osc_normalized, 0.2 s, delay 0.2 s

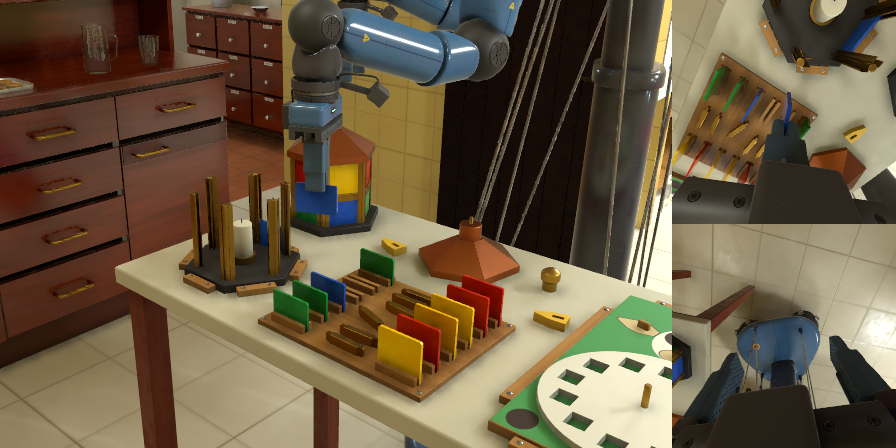R 449 -105 205, 0 0 -100, 0 -100 0, 94. L 310 532 168, -1 0 -100, 0 -100 0, 3. Base. Camera -33 1514 526, 28 -88 -38, -95 -31 1

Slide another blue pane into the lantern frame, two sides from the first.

[0.000, 0.000, 0.000, 0.000, 0.000, 0.000, -1.00, 0.109, 0.024, 0.047, -0.001, 0.002, 0.226, 1.00, 0.000, 0.000, 0.000]
